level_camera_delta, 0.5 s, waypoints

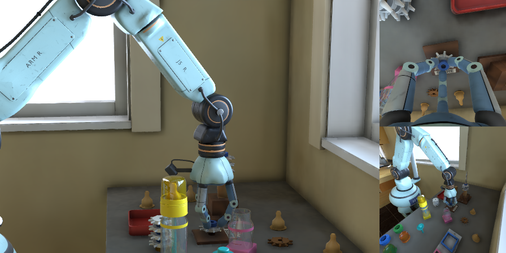R 48 438 1265, 0 100 0, 51 0 86, 23, tips 0 -18 147, 17 10 147, -18 10 147. Camera 1261, 0 18 98, 100 0 0

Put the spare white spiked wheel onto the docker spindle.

R502482500500500500485t500510496i488493494m513493493
